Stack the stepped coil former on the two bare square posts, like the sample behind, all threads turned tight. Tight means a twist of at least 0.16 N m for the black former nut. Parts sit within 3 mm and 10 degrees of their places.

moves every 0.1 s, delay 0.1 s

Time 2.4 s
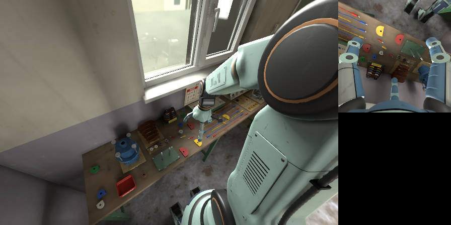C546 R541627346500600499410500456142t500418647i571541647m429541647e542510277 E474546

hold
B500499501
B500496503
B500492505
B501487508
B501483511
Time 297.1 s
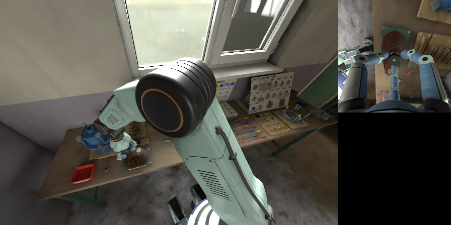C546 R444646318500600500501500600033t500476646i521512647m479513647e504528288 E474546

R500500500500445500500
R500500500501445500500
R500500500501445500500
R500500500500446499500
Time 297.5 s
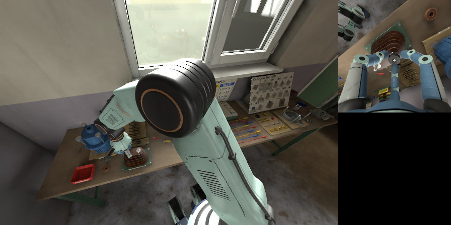C546 R443646318500600500426500567033t500476646i521512647m479513647e504528288 E474546

R500500500500446499500
R500500500500444500500
R500500500501445500500
R500500500501445500500
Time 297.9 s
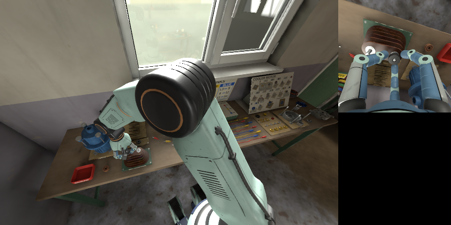C546 R444646318500600500400500491033t500476646i521512647m479513647e504528288 E474546

R500500500500445499500
R500500500500445499500
R500500500500445500500
R500500500501446500500
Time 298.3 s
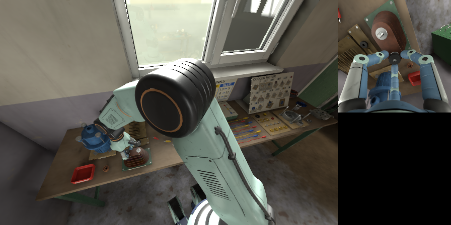C546 R444646318500600500440500420033t500476646i521512647m479513647e504528288 E474546

R500500500501445500500
R500500500500445500500
R500500500500446500500t500504500i495497500m504497500
R500500500501445500500
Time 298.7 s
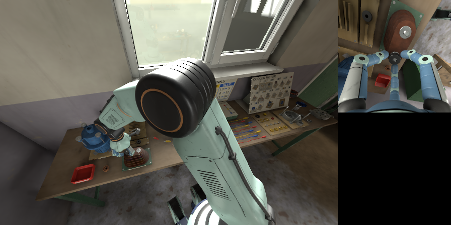C546 R444646318500600500519500402033t500476646i521512647m479513647e504528288 E474546

R500500500501449500500t500504500m504497500
R500500500500468500500t500504501i499499500m504497500
Rt500504500i500499499m501500500
Rt500501499i496497498m503499498
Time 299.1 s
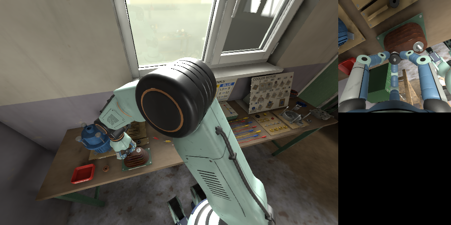C546 R444646318500600500577500436025t500480647i518511647m482510647e504528288 E474546

Rt500504497i490494496m508496496
R500500500500504500500t500508496i486492494m513493494
R500500500500523500500t500510495i485491492m515492492
R500500500500544500500i485491492
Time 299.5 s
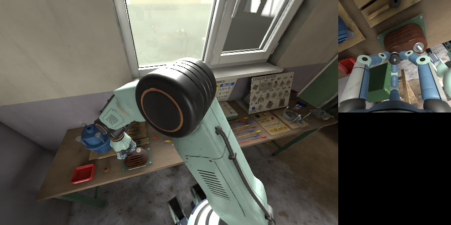C546 R444646318500600500576500435023t500481646i517510647m483509646e504528288 E474546

R500500500500553500500
R500499500500555500500t500511495i482491491m516491492
R500499500499555500500t500513494i480490489m518490490
R500499500499555500500t500515493i478489488m519489489
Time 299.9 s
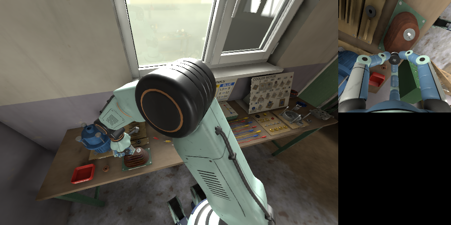C546 R444646318500600500513500401022t500481646i517509647m484509646e504528288 E474546

R500499500500555500500i479490488
R500499500500555500500
R500499500500555501500
R500499500500555501500
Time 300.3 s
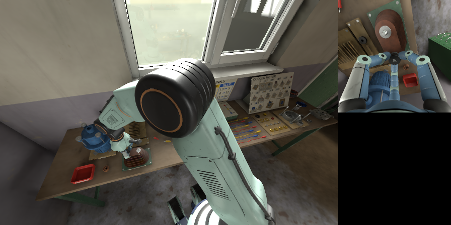C546 R444646318500600500435500424022t500481646i516509646m484509646e504528288 E474546

R500499500500555500500
R500499500499555500500
R500499500499554501500
R500499500500555501500
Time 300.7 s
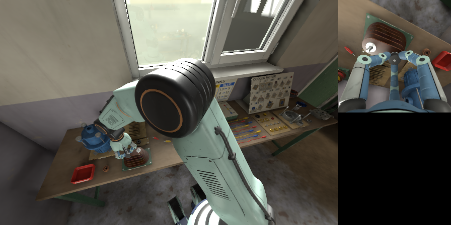C546 R444646318500600500400500497022t500481646i516509646m484509646e504528288 E474546

R499499500500555500500
R499499500500555500500
R500499500500555501500
R500499500500555501500
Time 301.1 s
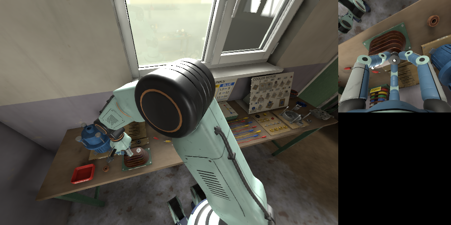C546 R444647318500600500430500572022t500481646i516509646m484508646e504528288 E474546

R500499500499555501500
R499499500499555500500
R499499500500554500500
R499499500500555500500
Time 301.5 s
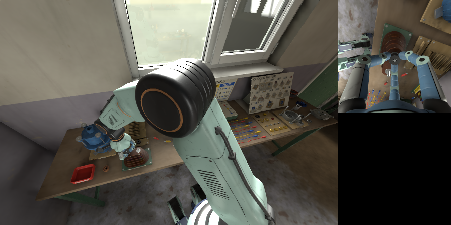C546 R444647318500600500506500600022t500481646i516510646m483508646e504528288 E474546

R500499500500555501500
R500499500500555501500
R500499500500555500500
R500499500500555500500
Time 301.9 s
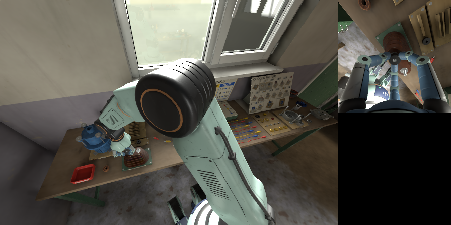C546 R444647318500600500578500563022t500481646i516510646m483509646e504528288 E474546

R500499500500555501500
R500499500500551501500t500511495i485491492m516492492
R499499500500531500500t500504499i495497498m506497498
R499499500500511500500t500499500i501501500m499500500
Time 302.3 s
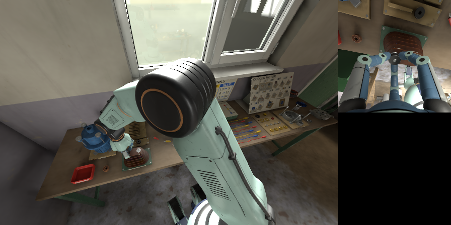C546 R444647318500600500599500486022t500481646i516510646m483509646e504528288 E474546

Rt500497500i502502500m497501500
Rt500496499i502502499m497501499
hold
Rt500499500
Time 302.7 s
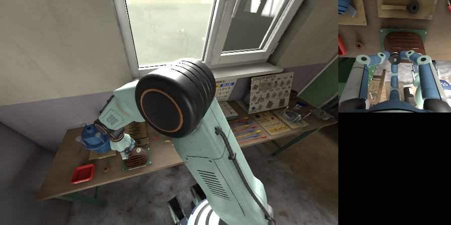C546 R443646319500600500597500476028t500479646i519512647m481511647e504528288 E474546

Ri502501500m498501500
R501501500500497500500t500499501i502500500
R501501500500478500500
R500500500500458499500t500498501
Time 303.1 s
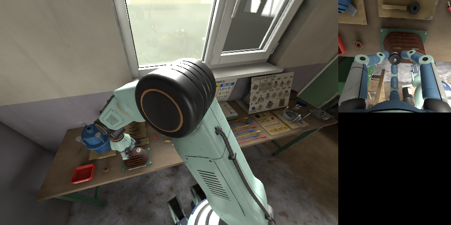C546 R444647319500600500599500483032t500477646i521513646m479512646e504528288 E474546

R500500500500450499500
R500500500500448500500
R500500500500448500500
R500500500500447500500
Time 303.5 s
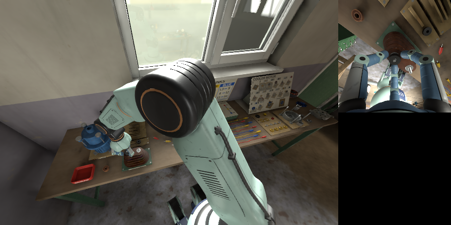C546 R444646319500600500584500555033t500476647i521512646m479512646e504528288 E474546

R500500500500447500500m500501500
R500500500501448500500
R500500500501448500500
R500500500500448499500
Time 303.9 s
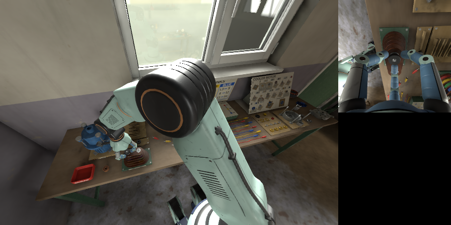C546 R444647318500600500519500598033t500476647i521512646m479512646e504528288 E474546

R500500500500448499500
R500500500500448500500
R500500500500448500500
R500500500500448500500
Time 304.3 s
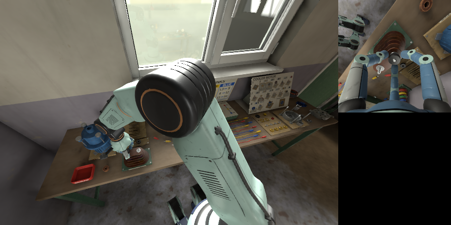C546 R444646318500600500443500582033t500476647i521512646m479513646e504528288 E474546

R500500500501447500500
R500500500501447500500
R500500500500448499500
R500500500500448499500
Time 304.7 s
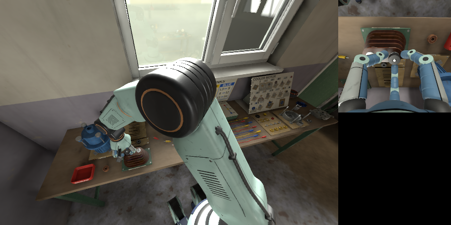C546 R444646318500600500401500517033t500476647i521512646m479513646e504528288 E474546

R500500500501448500500
R500500500501448500500
R500500500500447499500
R500500500500447499500t500505500i496498500m503498500
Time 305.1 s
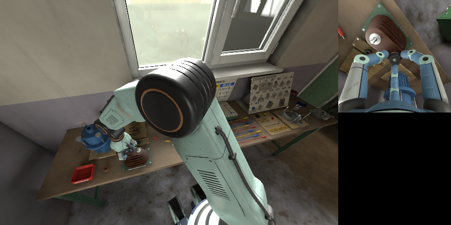C546 R444647319500600500419500441033t500476647i521512646m479513646e504528288 E474546

R500500500500448500500
R500500500500452500500t500505500i496498500m503498500
R500500500501470500500t500501500i496498500m503498500
R499500500501489500500i501500500m503498500
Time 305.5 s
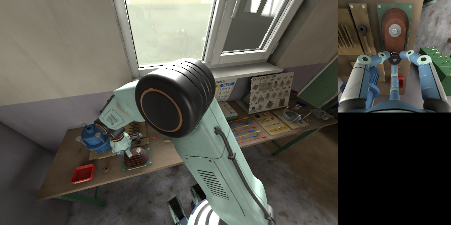C546 R444647319500600500478500402026t500480647i518511647m481511646e504528288 E474546

Rm504498501
R500500500m504498500
R500500500500504500500t500505498i494496498m504498498
R500500500499521500500t500510496i487492495m510494494
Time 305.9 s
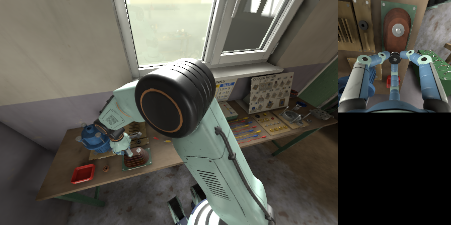C546 R443646318500600500482500402026t500479647i519511647m483510647e504528288 E474546

R501500500499540500500t500511495i486492494m511493493
R501500500500548500500t500512495i485492493m513492493
R500500500500549500500t500513494i485492492m514491492
R500499500500549501500t500514494i483491491m516490491
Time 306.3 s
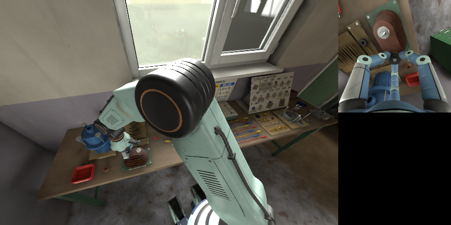C546 R444647318500600500431500428022t500481646i517510646m484509646e504528288 E474546

R500499500500549501500t500516493i481490489m518489489
R500500500499549500500t500516492i481489488m518488488
R500499500499550500500
R500499500500550500500i481489489
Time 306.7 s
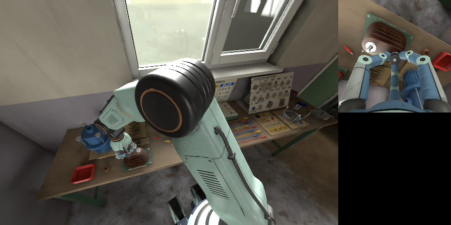C546 R444647319500600500400500494021t500481646i516510646m484509646e504528288 E474546

R500499499500549501500
R500499500500549501500
R499499500500549500500
R499499500500549500500
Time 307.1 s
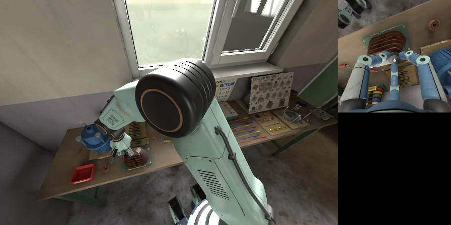C546 R444647319500600500423500564021t500481646i516510646m484509646e504528288 E474546

R499499500500550501500
R499499500500549501500
R499499500499549501500
R499499500499549501500
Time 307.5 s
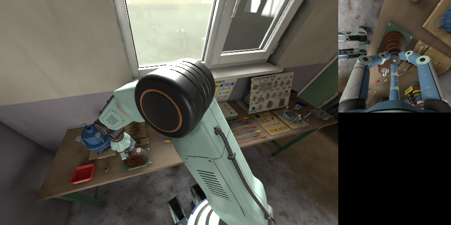C546 R444647318500600500487500599022t500481646i516510646m484509646e504528288 E474546

R499499500500549500500
R499499500500546500500
R499499500500541500500
R499499500500537501500
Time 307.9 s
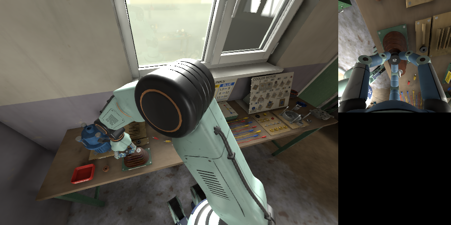C546 R444647318500600500554500584022t500481646i516509646m484510646e504528288 E474546

R499499500500533501500
R499499501500529500500t500515493m517484489
R499499501500526500500i478493489m515482489
R500499500500524500500i478496490m514480489
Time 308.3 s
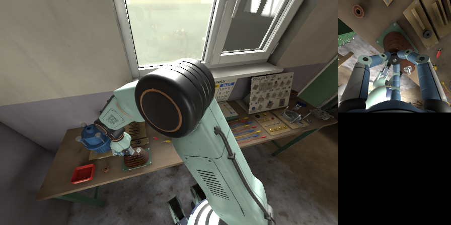C546 R444647319500600500587500550022t500482646i518505646m487514646e504528288 E474546

R500499499500522500500i478498490m513478488
R500499499500519500500i478499490m513477488
R500499500500517500500i477499489m514478487
R500499500500515500500i476500489
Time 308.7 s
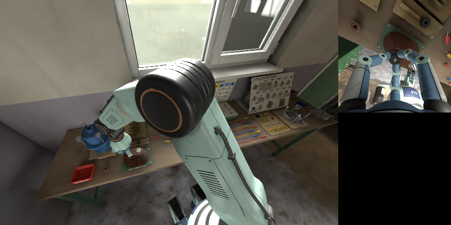C546 R444647318500600500598500521022t500482646i518505646m485512646e504528288 E474546

R500499500500512500500
R500499500500507500500i476501489m513478488
hold
Ri476502489m513477487
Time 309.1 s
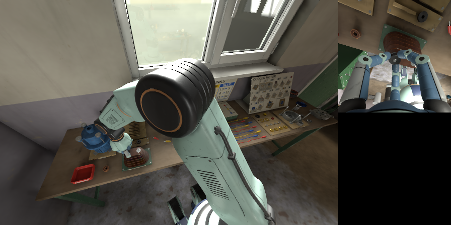C546 R444647318500600500600500507022t500482646i517506646m485512646e504528288 E474546

hold
Rt500512495i484497493m513485491
Rt500504499i494499498m504494498
Rt500499500i501499500m500501500
Rt500497500i503501500m497501500
R500500500t500495500i504502500m495502500
Rt500494500i504505500m494501500
Rt500496500i503505500m496500500
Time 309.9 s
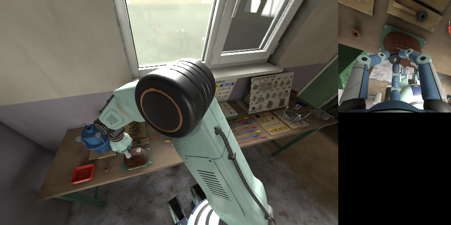C546 R444646318500600500600500507028t500478647i520508646m482514646e504528288 E474546

Ri501504500
R500500500500497500500m499499500
R500500500500482500500
R500500500501466500500t500505500i496498500m504497500
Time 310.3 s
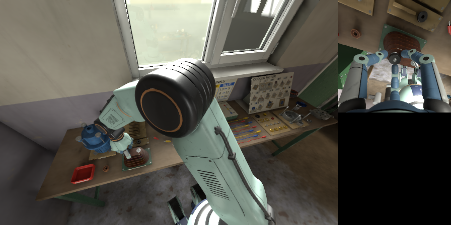C546 R444646319500600500600500508036t500474647i523512647m478514646e504528288 E474546

R500500500501459500500m504497500
R500500500500461500500t500505500i496498500
R500500500500476500500t500505500i496498500m504497500
R500500500500491500500t500505500i496498500m501500500
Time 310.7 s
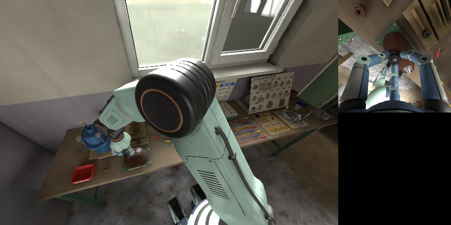C546 R444646319500600500580500559028t500479647i519511647m481511647e504528288 E474546

Rt500501500i496498500
Rt500504498i496498498m505497498
R500501500500502500500t500509495i489494494m513493494
R500501500500513500500t500513494i486491492m517490492
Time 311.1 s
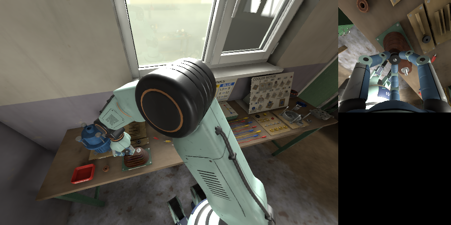C546 R443646318500600500575500566025t500480647i517510647m481511647e504528288 E474546

R500500500500525500500
R500500500500526500500i486493493m514490492
R500500500500523500500i484496493
R500500501500518500500i482497492m513487492
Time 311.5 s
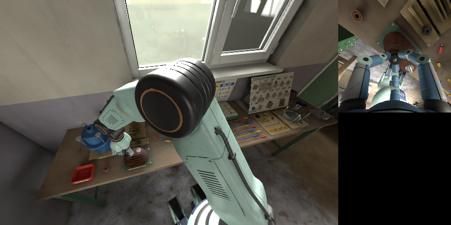C546 R443647318500600500591500542022t500482646i519506646m484512646e504528288 E474546

R500500500500514500500t500513494i479497491m514485491
R500499500500511500500t500515493i478496489m515482489
R500499500500509500500t500516492i476496488
R500500500500507500500i476497488m515481488
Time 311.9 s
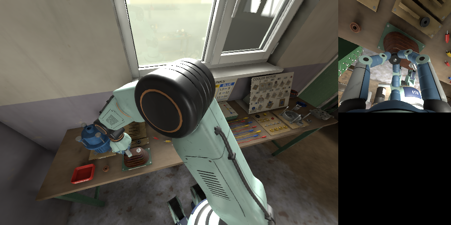C546 R443647318500600500598500520022t500482646i518506646m486513646e504528288 E474546

R500500500500506500500
R500499500500506500500i476498488m514480488
R500499500500505500500
R501500500500504500500i475499488m513479488
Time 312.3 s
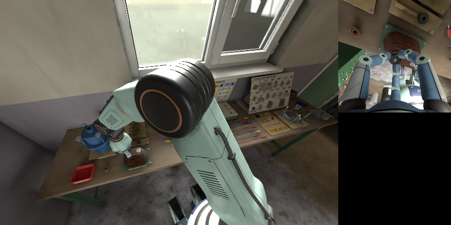C546 R443647318500600500599500511022t500482646i518506646m486513646e504528288 E474546

R501500500500503500500
Ri475500489m513478488
hold
R500500500500501500500i476500489m513477488
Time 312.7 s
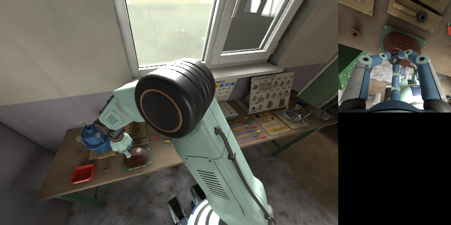C546 R444647319500600500600500508022t500482646i517507646m485513646e504528288 E474546

hold
Rt500512494i483496492m513484491
Rt500504498i494500498m504494498
Rt500499500i502500500m500501500
Rt500497500i503502500m498501500
R500500499t500495500i504503500m496502500
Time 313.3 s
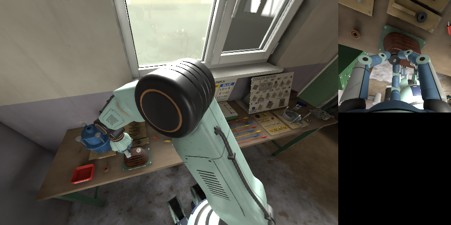C546 R443646319500600500600500507025t500480647i518507646m484514647e504528288 E474546

Rt500494500i504505500m494500500
Ri504505501m495499500
Rt500498500i502503501
R500500500500497500500m499499500
